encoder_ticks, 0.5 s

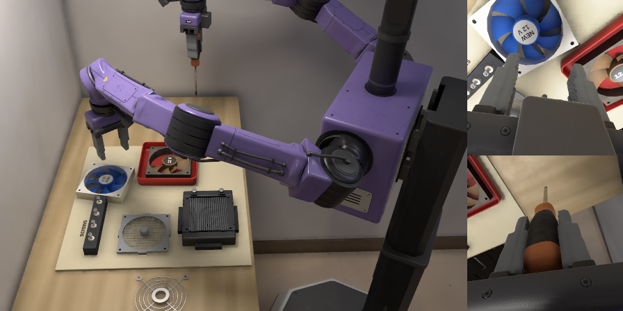R joints 115 16 82 59 -23 -128 -105, 586 -95 265, -1 1 -100, 24 -97 -1, 30. L joints 114 26 54 60 -29 -98 29, 638 241 126, 0 0 -100, -42 -91 0, 56. Torso joints 711. Camera -83 1007 948, 34 -69 -64, -89 -45 2
3357,2232,2983,2716,1787,597,850,30,3347,2348,2661,2728,1721,938,2379,56,711

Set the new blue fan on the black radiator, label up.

3358,2231,2983,2714,1789,595,851,20,3311,2328,2668,2624,1733,907,2303,56,711
